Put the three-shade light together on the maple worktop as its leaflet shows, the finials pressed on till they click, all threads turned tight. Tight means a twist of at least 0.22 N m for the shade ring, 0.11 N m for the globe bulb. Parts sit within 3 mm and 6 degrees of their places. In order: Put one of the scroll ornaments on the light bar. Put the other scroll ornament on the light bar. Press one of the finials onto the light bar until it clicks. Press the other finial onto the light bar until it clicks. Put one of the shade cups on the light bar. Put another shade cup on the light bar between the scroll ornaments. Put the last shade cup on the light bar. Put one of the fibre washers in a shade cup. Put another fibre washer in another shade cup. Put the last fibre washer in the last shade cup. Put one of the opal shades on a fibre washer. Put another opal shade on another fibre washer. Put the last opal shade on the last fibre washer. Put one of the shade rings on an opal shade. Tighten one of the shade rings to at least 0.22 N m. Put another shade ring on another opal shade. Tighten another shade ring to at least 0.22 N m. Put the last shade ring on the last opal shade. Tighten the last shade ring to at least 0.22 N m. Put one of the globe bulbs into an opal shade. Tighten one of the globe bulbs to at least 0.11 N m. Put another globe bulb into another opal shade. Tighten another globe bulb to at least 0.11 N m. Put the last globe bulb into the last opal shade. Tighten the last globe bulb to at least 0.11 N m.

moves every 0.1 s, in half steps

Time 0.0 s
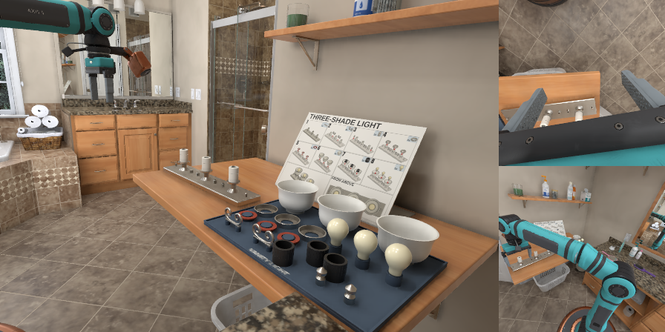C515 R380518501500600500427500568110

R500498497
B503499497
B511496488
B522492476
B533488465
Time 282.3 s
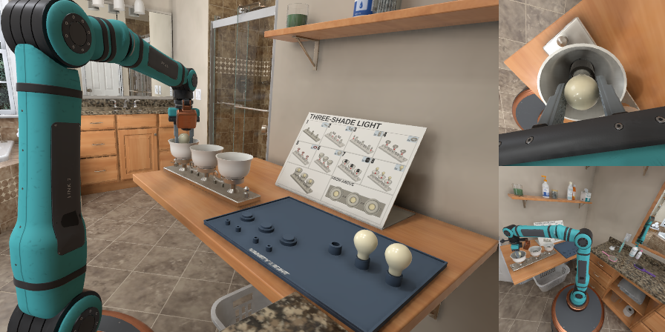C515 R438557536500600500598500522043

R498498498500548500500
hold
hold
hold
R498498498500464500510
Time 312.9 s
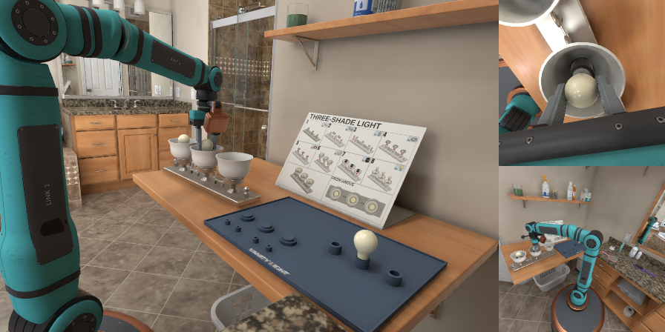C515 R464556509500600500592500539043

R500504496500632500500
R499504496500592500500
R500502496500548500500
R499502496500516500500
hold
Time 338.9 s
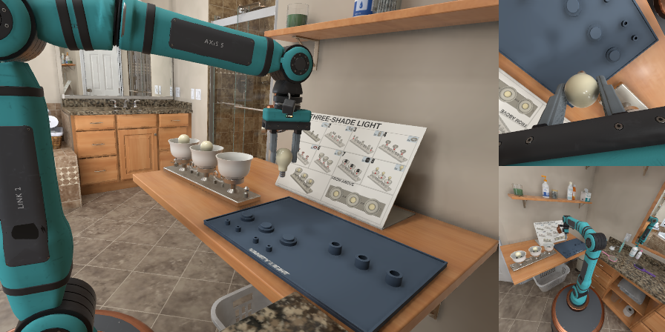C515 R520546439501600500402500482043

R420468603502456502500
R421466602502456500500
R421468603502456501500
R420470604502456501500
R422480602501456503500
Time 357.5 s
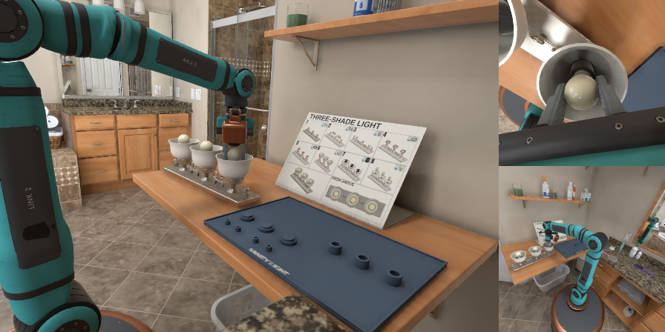C515 R489558481500600500600500491043

R500498496500592500500
R499498496500548500500
hold
hold
hold
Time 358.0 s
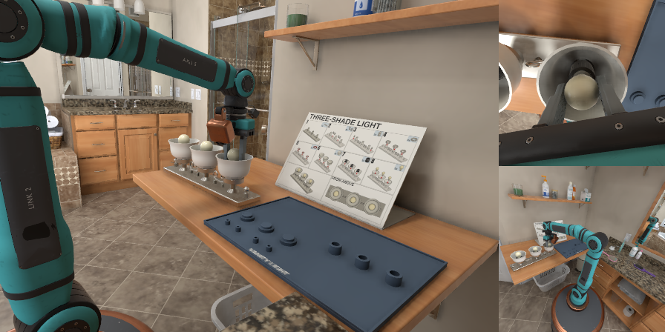C515 R489558481500600500588500452043

R499496498500484500510
R499496498500464500509
R499498498500426500500
R498498496500396500500
R499498496499376498500
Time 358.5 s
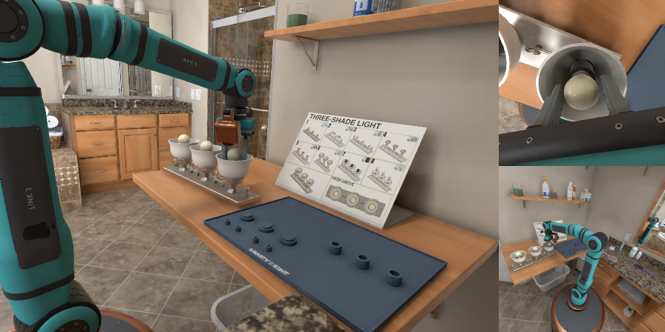C515 R489558481500600500599500486052

R498498498500368498500
R498498498500366498500
R498498499500366500500
R499496497500366500500
R498496499500366500500
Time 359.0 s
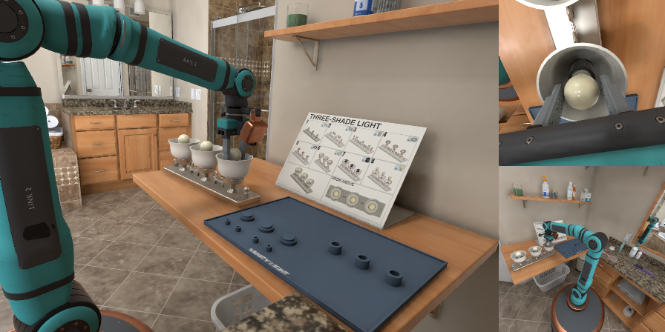C515 R489558481500600500565500576052

R499498498500366500500
R499498498500366500500
R499498498502366499500
R498498498502366500500
R498498498502366500500
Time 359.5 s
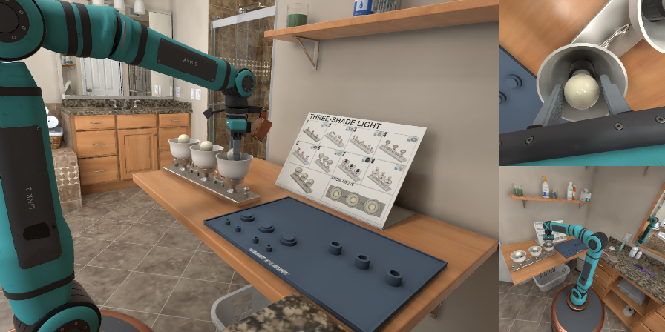C515 R489558481500600500470500595052

R499498497500366500500
R499498497500368500500
R498496499500368500500
R499496498500366500500
R499496498500366500500
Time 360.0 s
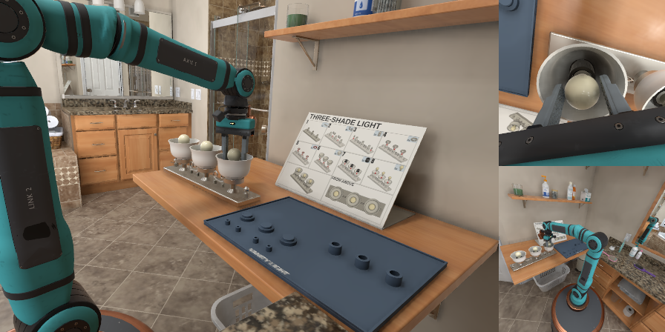C515 R489558481500600500403500525052

R498498499500366500500
R498498498500374500500
R498498498502414500500
R499498497502460501494
R499498497500504500500
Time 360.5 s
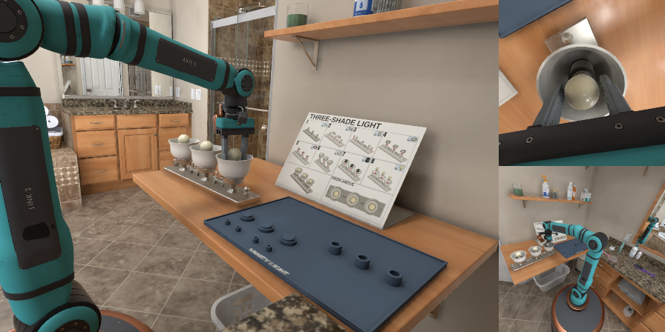C515 R489558481500600500413500450052

R498498499500534500500
R498498499500572500494
R499498497500606500500
R499498497500626500500
R498498498500634500494
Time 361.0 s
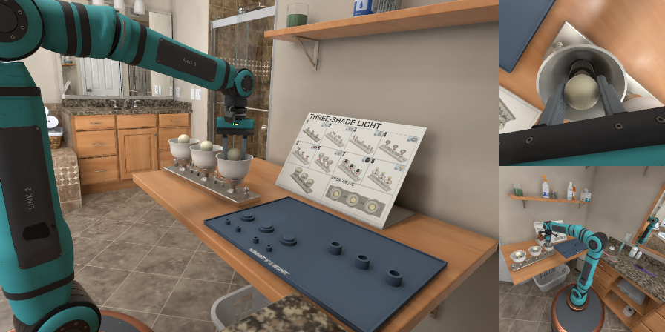C515 R489558481500600500400500503044

R500498498500636500500
R500498498500636500500
R499498498500636500500
R499498498500636500500
R498498499500636500500
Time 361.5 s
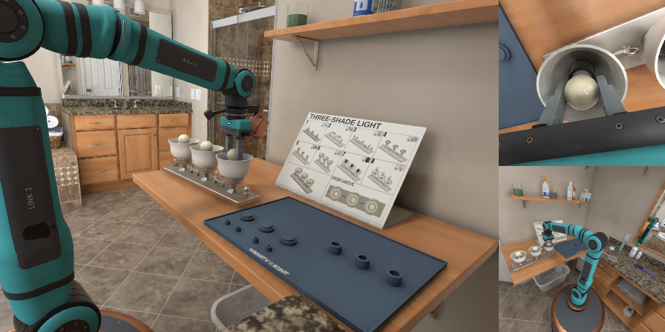C515 R489558481500600500451500587044

R499498497501634498500
R501498498501634498500
R500498498500636500500
R500498498500636500500
R499498498500636500500
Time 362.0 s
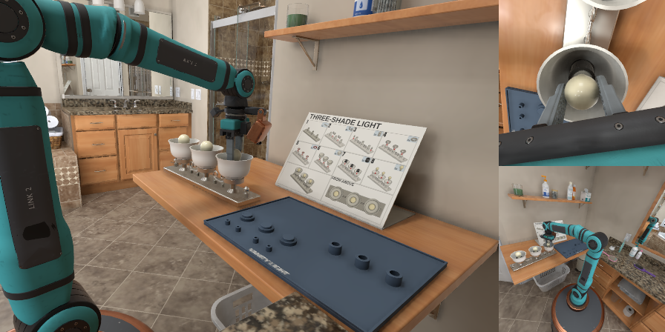C515 R489558481500600500549500587044

R501498497500636500500
R500498497500628500500
R500498497500590500500
R499498497500548500500
hold
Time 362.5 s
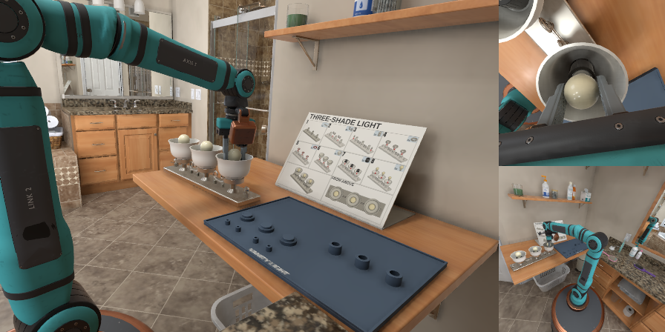C515 R489558481500600500596500528044

hold
hold
R499498498501502498512
hold
hold
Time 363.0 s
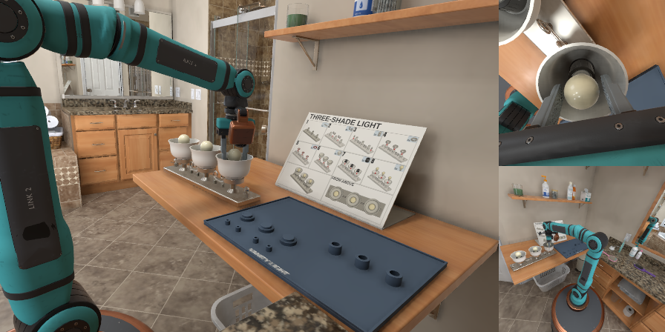C515 R489558481500600500597500526055

R498498499500502500500
R498494499
R498478499
R499456498
R494428498
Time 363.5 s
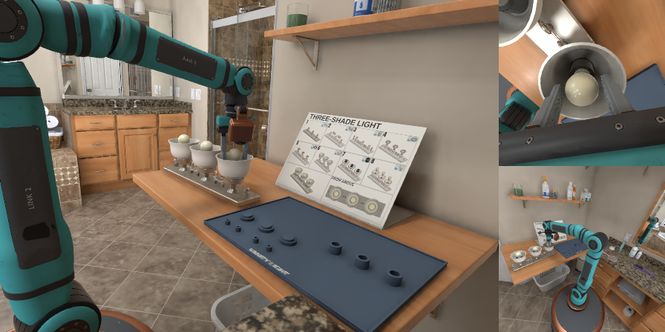C515 R489555481500600500597500525055

R485408500
R460404504
R436408508
R410416512
R396422512500500500515
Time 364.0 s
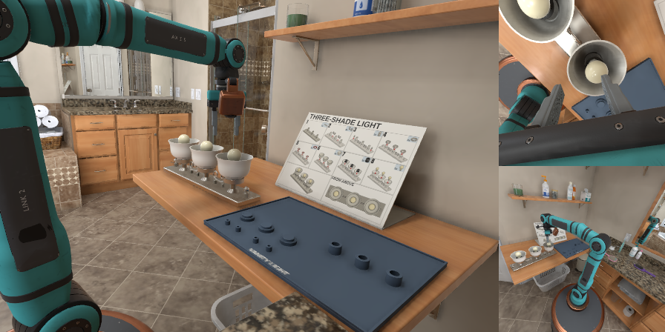C515 R480536482501600500597500525055

R389426513
R391430513
R402440512
R415452511
R434472506
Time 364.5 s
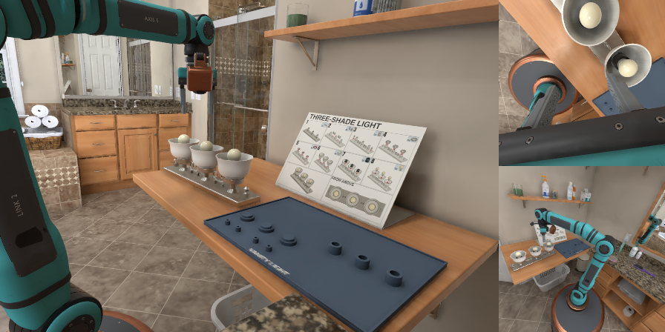C515 R458522485501600500597499525070

R455486505
R475496502
hold
R494498499
hold
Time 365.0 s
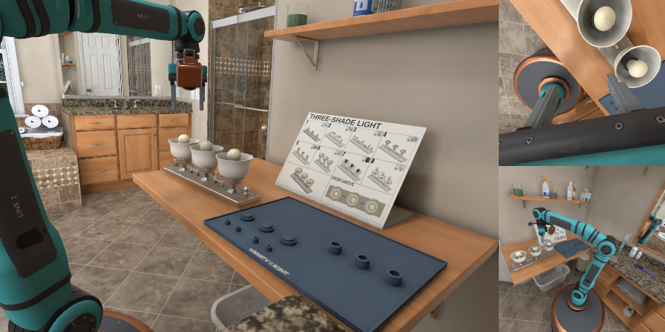C515 R452521486500600500597500525070

hold
hold
hold
hold
hold
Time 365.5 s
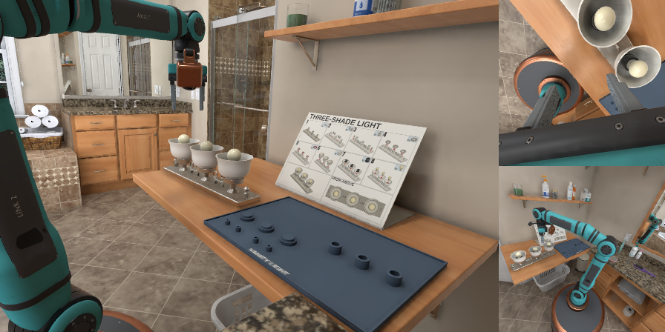C515 R452521486500600500597500525070

hold
hold
hold
hold
hold
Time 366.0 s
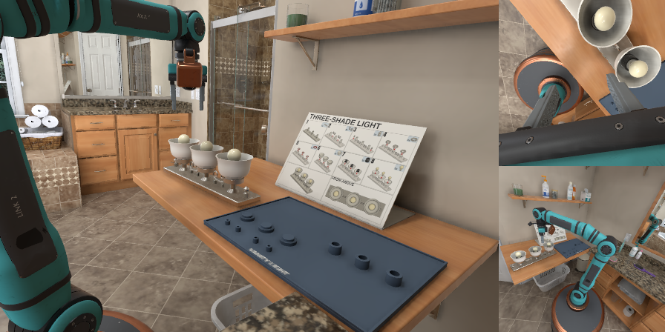C515 R452521486500600500597500525070

done
